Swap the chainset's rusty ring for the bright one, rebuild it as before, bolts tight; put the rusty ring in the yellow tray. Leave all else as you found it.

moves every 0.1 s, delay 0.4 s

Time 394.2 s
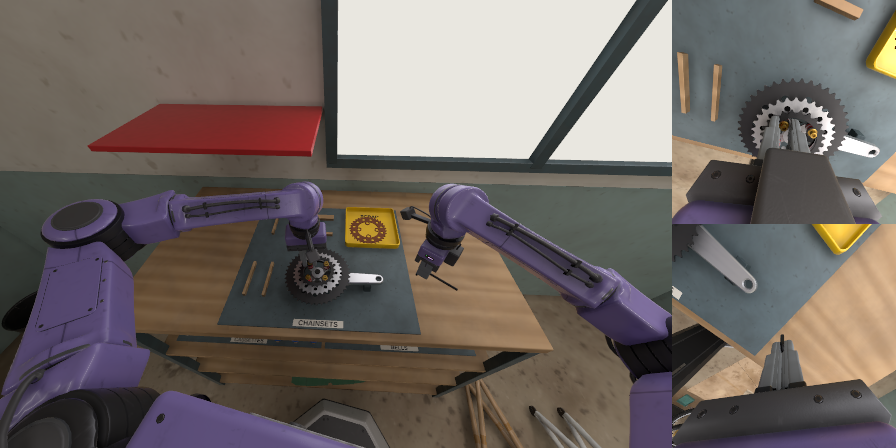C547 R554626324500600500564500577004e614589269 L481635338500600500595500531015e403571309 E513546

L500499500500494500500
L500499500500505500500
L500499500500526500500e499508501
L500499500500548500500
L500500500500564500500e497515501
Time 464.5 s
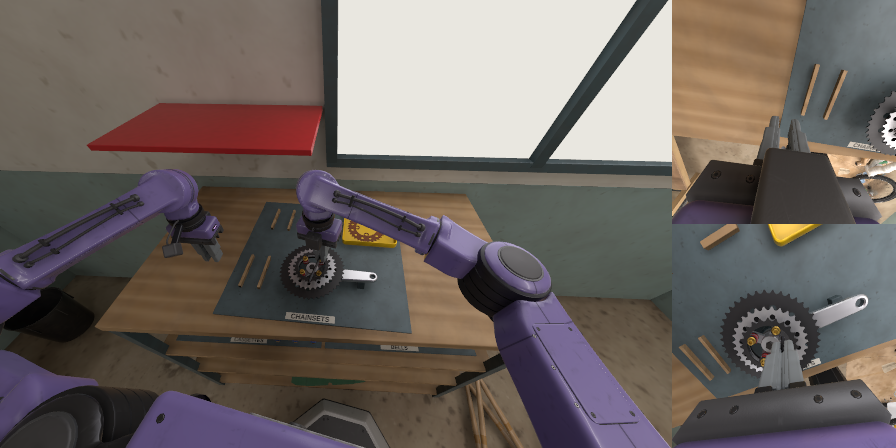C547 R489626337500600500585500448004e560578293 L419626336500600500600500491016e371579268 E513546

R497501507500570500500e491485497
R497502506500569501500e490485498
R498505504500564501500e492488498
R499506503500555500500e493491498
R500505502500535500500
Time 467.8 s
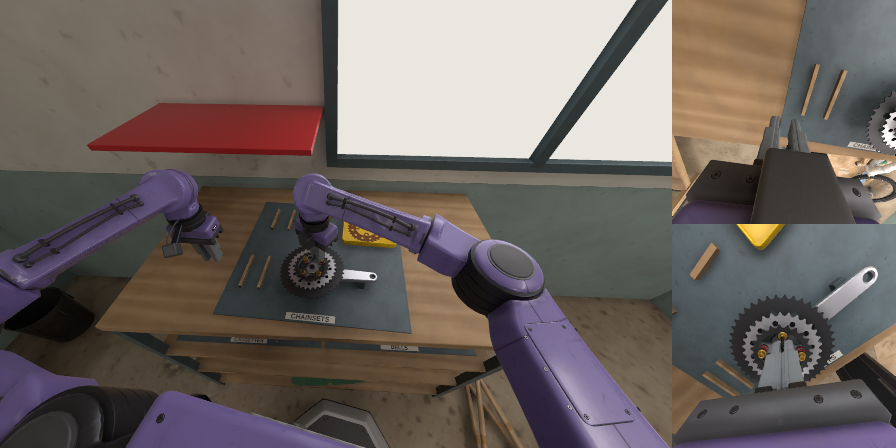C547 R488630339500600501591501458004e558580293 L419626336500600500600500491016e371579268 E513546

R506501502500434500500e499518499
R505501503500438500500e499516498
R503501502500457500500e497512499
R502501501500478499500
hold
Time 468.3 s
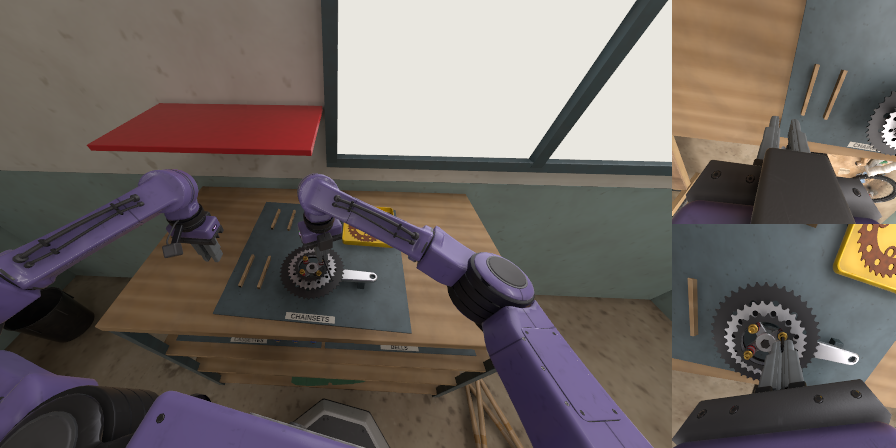C547 R490630339500600501584500554004e560588292 L419626336500600500600500491016e371579268 E513546

hold
hold
R501498500
R501494500
R501491499
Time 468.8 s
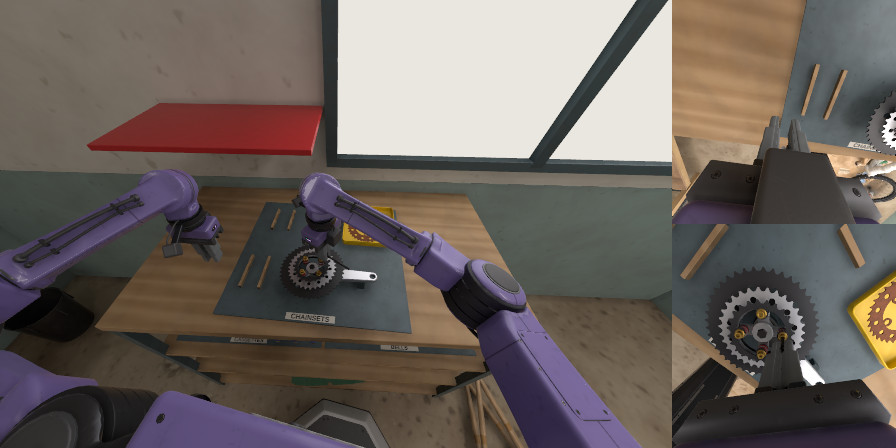C547 R491630340500600501558499582004e559590292 L419626336500600500600500491016e371579268 E513546

R500490500500504500500
R495493500500523500500
R489496501500545501500e492487501
R484497502500559500500e487483500
R481497502500564500500e483483499
R481496502500565500500e481481500
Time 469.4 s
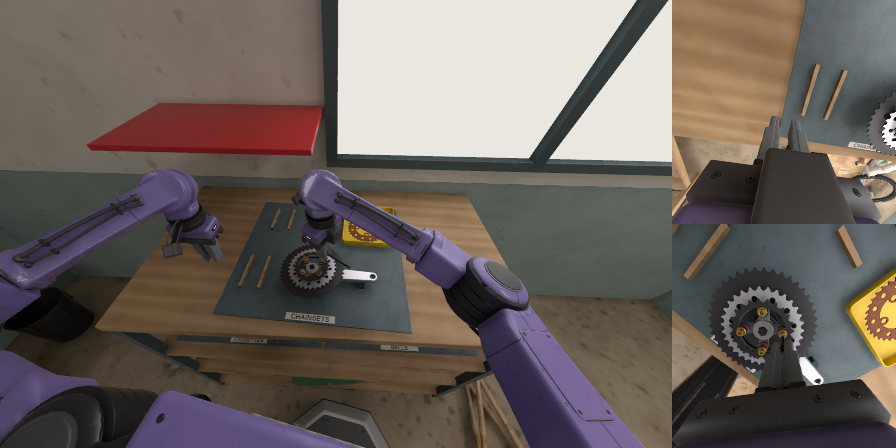C547 R491627340500600500561500580004e558587293 L419626336500600500600500491016e371579268 E513546

R481496502500566501500e482480498
R482497502500566501500e482482497
R483498503500566500500e481484495
R485500502500566500500e481488496
R486502502500565500500e483490495
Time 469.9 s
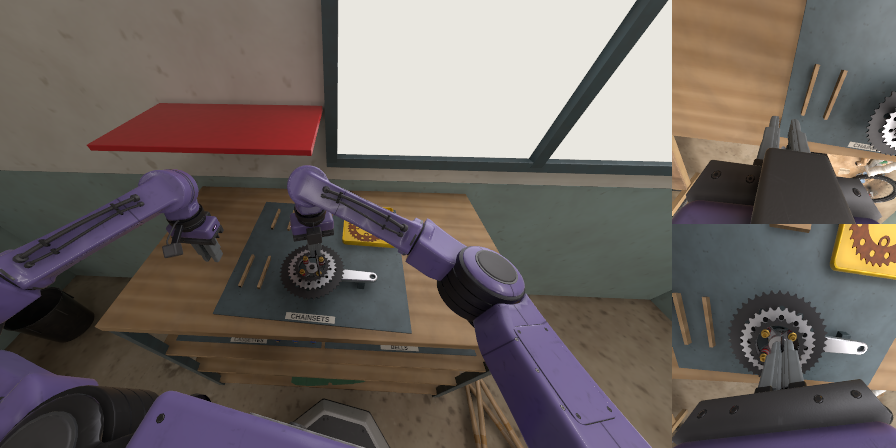C547 R484626340500600500600500501004e551579292 L419626336500600500600500491016e371579268 E513546

R490506501500559500500e488494496
R493508501500550500500
R497507501500533500500
hold
R500501500
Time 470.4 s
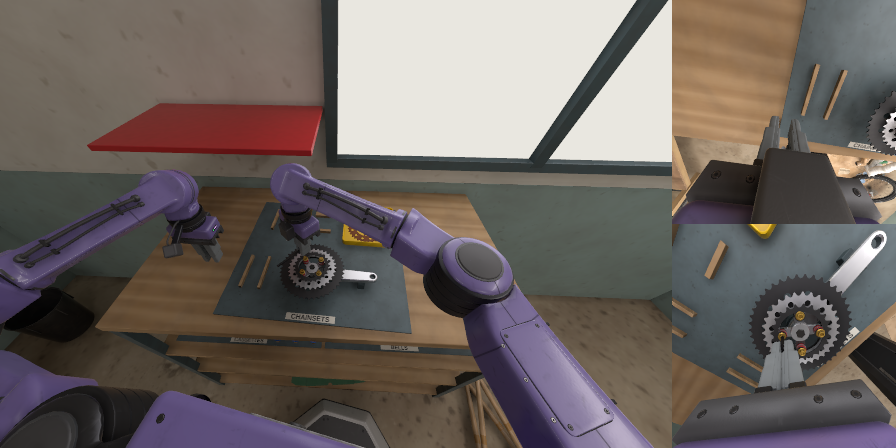C547 R477626341500600500554500416004e543574290 L419626336500600500600500491016e371579268 E513546

hold
hold
hold
hold
hold
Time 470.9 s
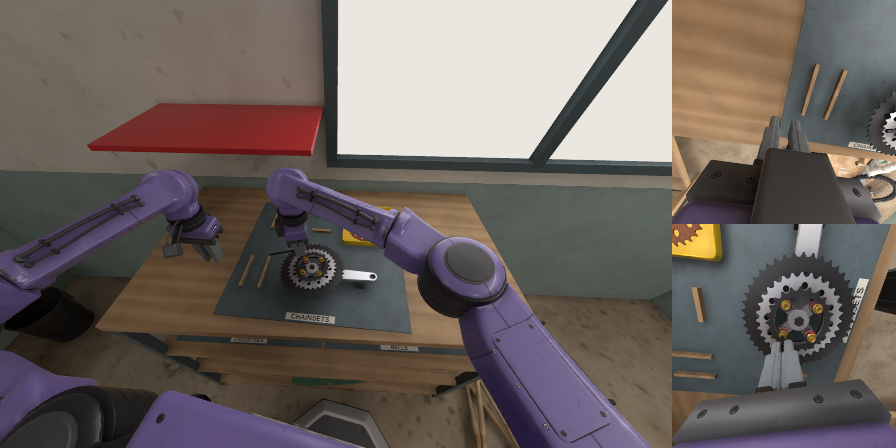C547 R475628342500600500519500402004e541573290 L419626336500600500600500491016e371579268 E513546

R500501499
R500503499
R500504500
R500504500
R500504500
R500503499500495500500
R501502498500488500500
R501500497500470500500
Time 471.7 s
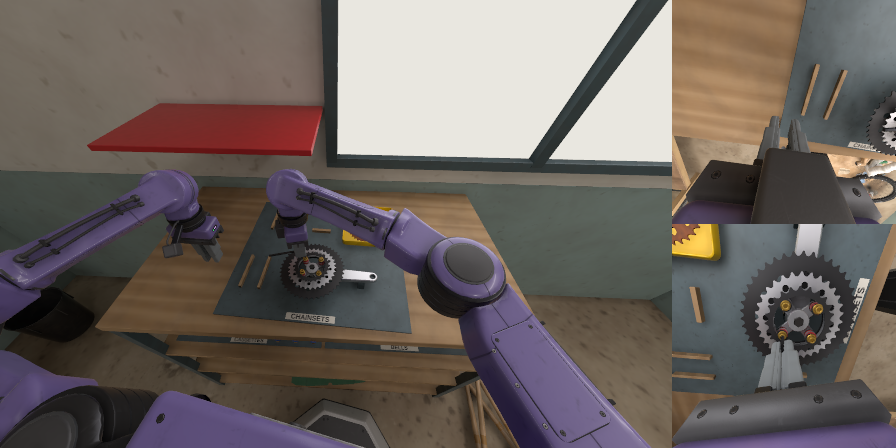C547 R475629342500600500519500402004e542574290 L419626336500600500600500491016e371579268 E513546

R502500496500453500500e507510502
R503500495500442500500e508514503
R504500496500438500500e510514502
R505500497500437500500e508513503
R506500497500437500500e508512502
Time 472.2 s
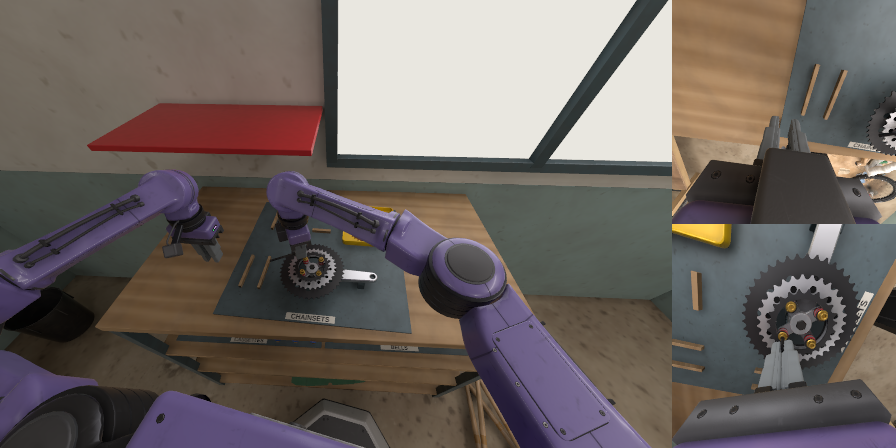C547 R475630341500600501549500413004e543575290 L419626336500600500600500491016e371579268 E513546

R506500499499437500500e507512500
R506500500500437499500e504513500
R506500501500436499500e501512500
R506500502500436500500e501512500
R505500503500437500500e500510500
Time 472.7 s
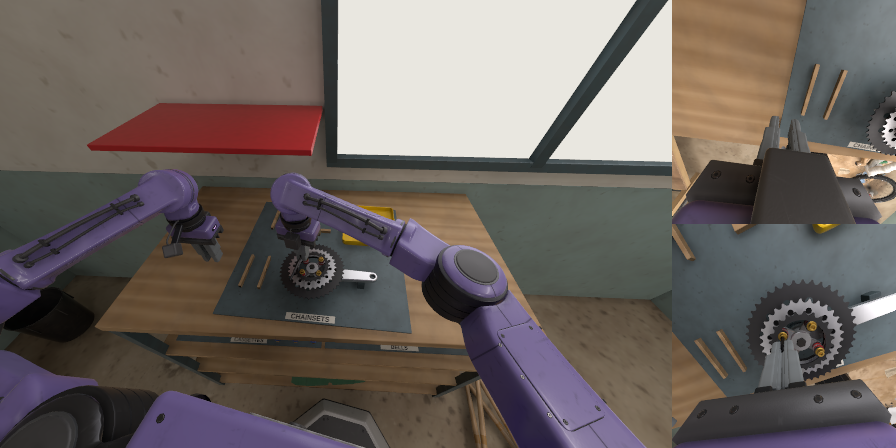C547 R477630339499600500600501491004e547581291 L419626336500600500600500491016e371579268 E513546

R504500503500441500500e499510499
R503500502501459500500
R502500501500479500500
hold
hold
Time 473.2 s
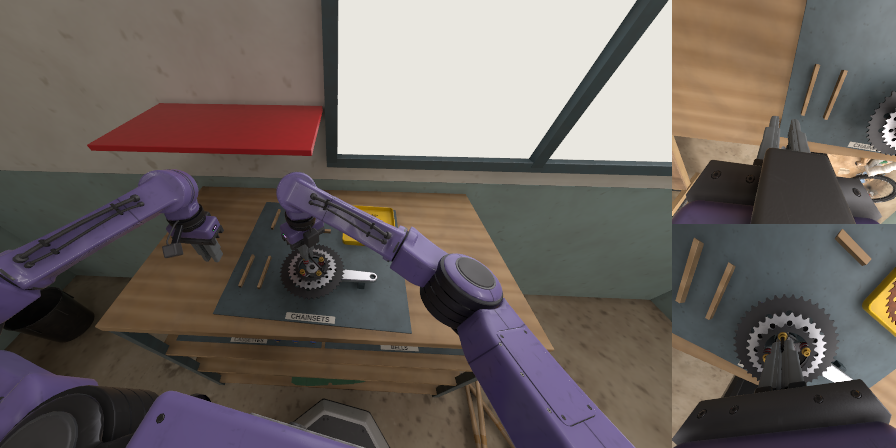C547 R480630340500600500564500577004e547586291 L419626336500600500600500491016e371579268 E513546

hold
R500497499
R500494499
R500491499
R500491499500504500500
R498493496500524500500
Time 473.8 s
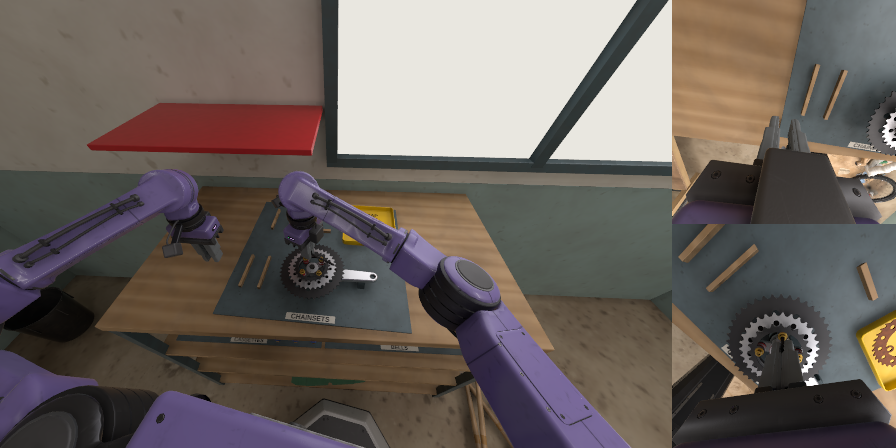C547 R480630341499600500549500587004e547587291 L419626336500600500600500491016e371579268 E513546

R496496493500547500500e503490501
R495497490500563500500e503488502
R494497488500569500500e504487501
R494497488500570500500e504483500
R493497488500570500500e501480500
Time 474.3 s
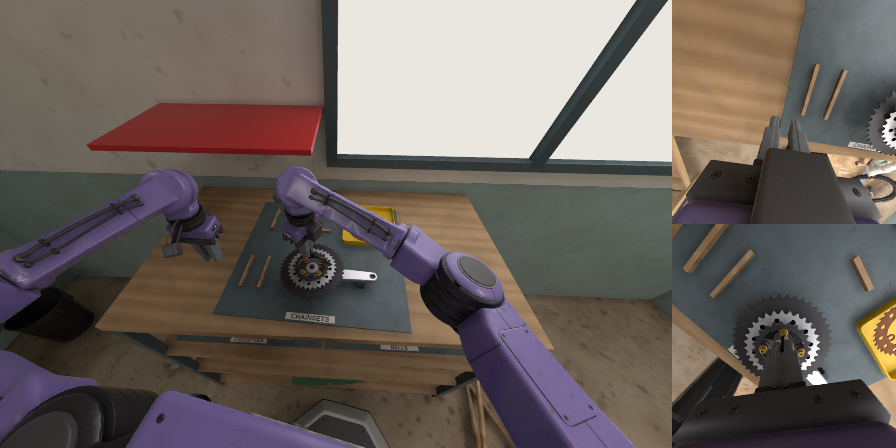C547 R479627340500600500569500572004e547583291 L419626336500600500600500491016e371579268 E513546

R493498488499570500500e500480499
R493498488499571500500e500480498
R495500490499571500500e499481498
R495502491500569500500e498483498
R497505493500564500500e498484498
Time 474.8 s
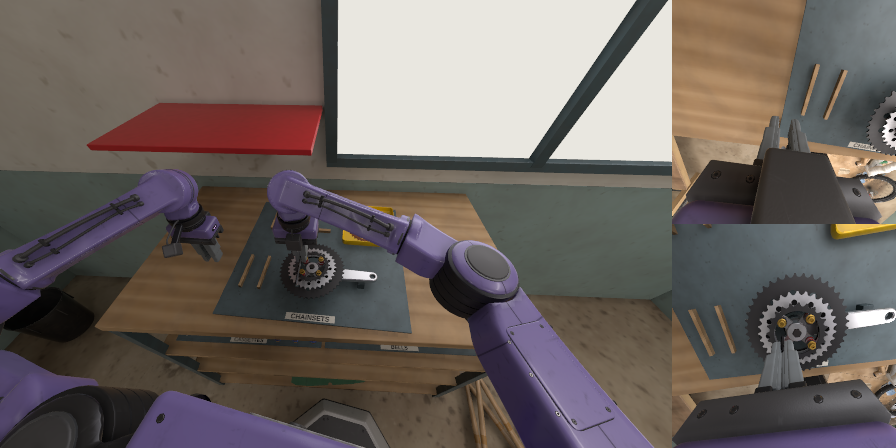C547 R477626335500600501599500484004e549578292 L419626336500600500600500491016e371579268 E513546

R497507495500555500500e499487497
R499506497500536500500
hold
hold
hold
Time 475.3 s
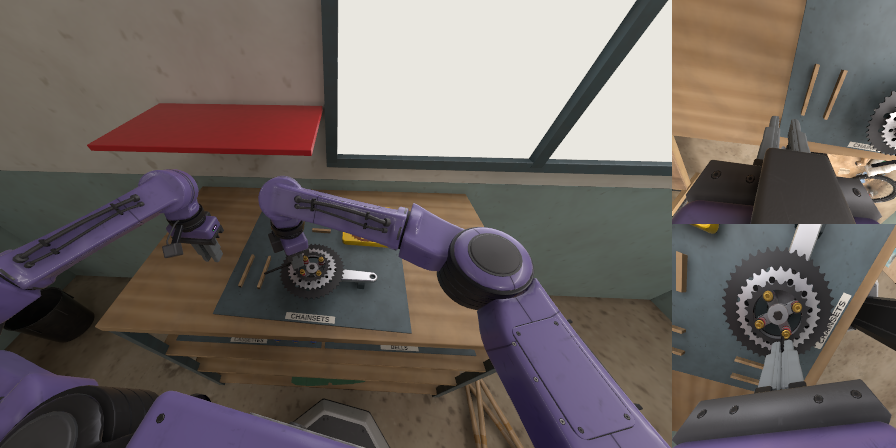C547 R474627331500600500528500404004e548568291 L419626336500600500600500491016e371579268 E513546

R500499500500500501500
hold
hold
hold
R500501500
R500502500
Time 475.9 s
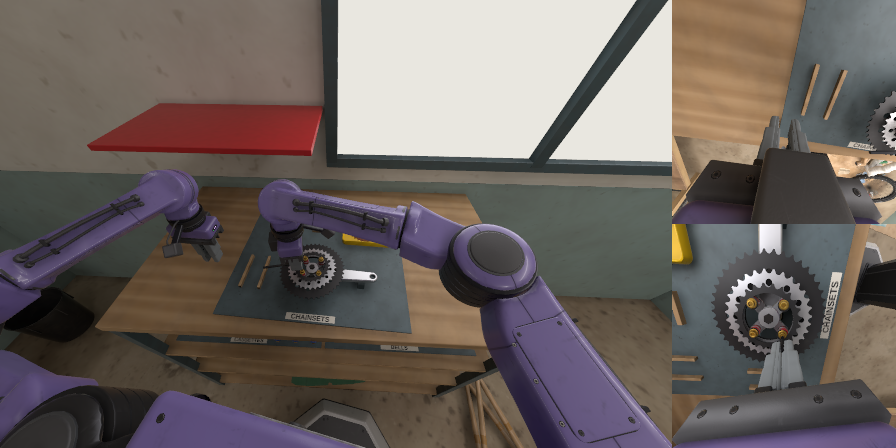C547 R474628330500600500514500401004e548567291 L419626336500600500600500491016e371579268 E513546

R500504500
R501504500
R501504500
R500504500500499500500
R500503500500495500500
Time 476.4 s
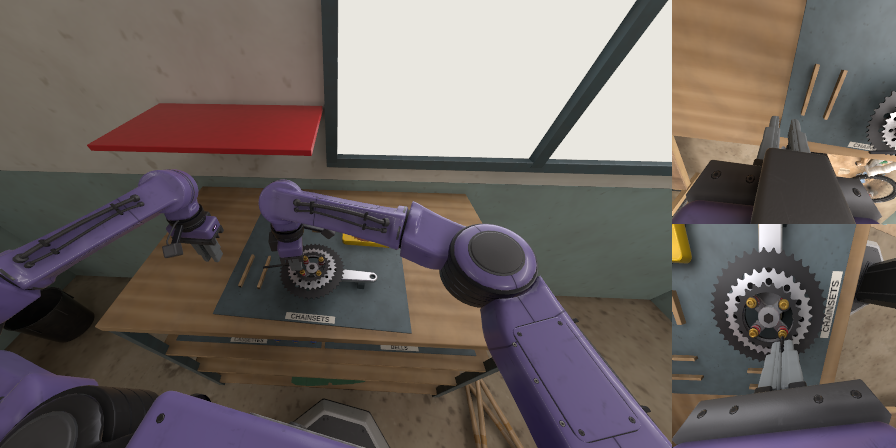C547 R474629330500600500514500401004e548568291 L419626336500600500600500491016e371579268 E513546

R500501499500488500500
R501501497500469500500e505510502
R502501496500450500500
R503501496500437500500e509520503
R504501496500433500500e508521503
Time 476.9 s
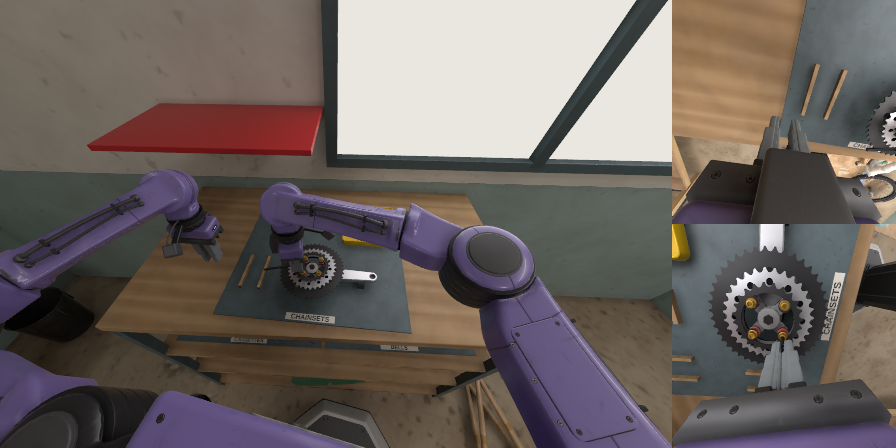C547 R474630330500600500519500402004e548569291 L419626336500600500600500491016e371579268 E513546

R505501497500432500500e507522503
R506501498500432500500e507520502
R506501499500431500500e506520501
R506501501500432500500e505522500
R506501502500432500500e502522500
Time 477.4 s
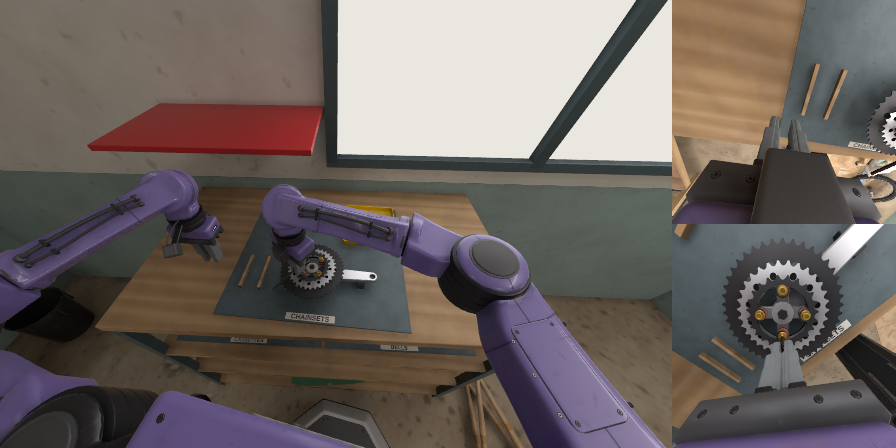C547 R475630329500600500589500453004e551576292 L419626336500600500600500491016e371579268 E513546

R506501503500432500500e502520499
R505501504500432500500e501519498
R504501505500435500500e497518498
R503501504500455500500
R501501502501477500500
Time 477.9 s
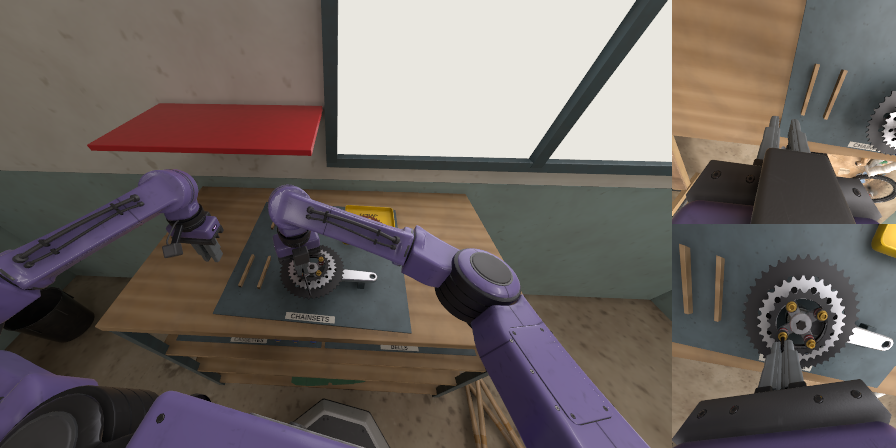C547 R478630329500600500584500554004e553585292 L419626336500600500600500491016e371579268 E513546

hold
hold
hold
R500498501
R500494500
